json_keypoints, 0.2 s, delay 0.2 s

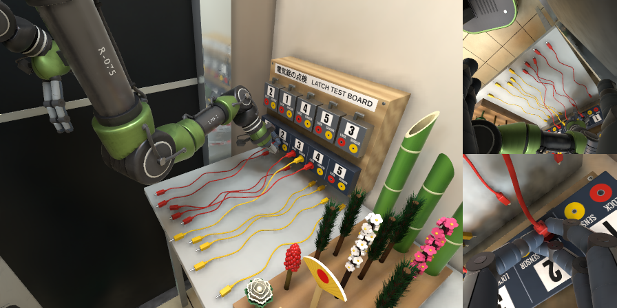R 469 -595 898, 51 -56 -65, 85 23 47, 0, tips 0 -5 141, 12 14 146, -12 -4 142. L 308 -88 1114, 8 -22 -97, 96 -26 14, 126, tips 0 75 145, 12 -74 147, -12 -74 147. Base. Camera -282 -404 1370, 83 -4 -56, -5 -100 0
{"right": {"points": [407.6, -527.6, 975.9, 460.7, -597.3, 893.3, 477.7, -592.6, 902.8], "thumb": [0.0, -4.7, 140.8], "index": [11.5, 13.6, 146.0], "middle": [-11.5, -3.7, 141.8]}, "left": {"points": [298.3, -62.3, 1230.6, 377.7, -107.5, 1123.8, 238.2, -69.1, 1103.8], "thumb": [0.0, 75.2, 145.4], "index": [11.5, -74.1, 146.5], "middle": [-11.5, -74.1, 146.5]}, "base": [0.0, 0.0, 0.000]}

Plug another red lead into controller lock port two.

{"right": {"points": [406.8, -523.8, 977.2, 460.2, -594.5, 895.5, 477.2, -589.8, 905.0], "thumb": [0.0, 21.1, 123.7], "index": [11.5, -15.4, 131.5], "middle": [-11.5, -19.1, 130.8]}, "left": {"points": [299.8, -65.2, 1230.1, 379.0, -110.0, 1123.1, 239.5, -71.6, 1103.4]}, "base": [0.2, -0.5, -0.001]}
